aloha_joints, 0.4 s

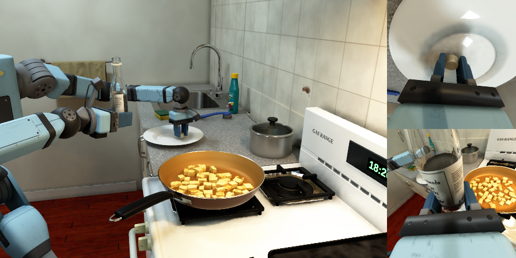R joints 84 8 -89 99 -140 13 -134, 504 249 256, 14 98 -14, 99 -14 0, 45. L joints -39 67 42 98 73 -94 -30, 360 750 31, 0 -1 -100, -38 -92 1, 26. Torso joints 308. Camera 1155 -395 527, -51 80 -32, 84 54 0
[-0.676, 1.170, 0.737, 1.704, 1.272, -1.634, -0.531, 0.28, 1.474, 0.133, -1.553, 1.724, -2.451, 0.223, -2.347, 0.48, 0.308]

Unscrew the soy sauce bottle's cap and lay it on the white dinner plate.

[-0.672, 1.167, 0.716, 1.699, 1.267, -1.614, -0.531, 0.00, 1.475, 0.132, -1.553, 1.723, -2.451, 0.223, -2.347, 0.37, 0.308]
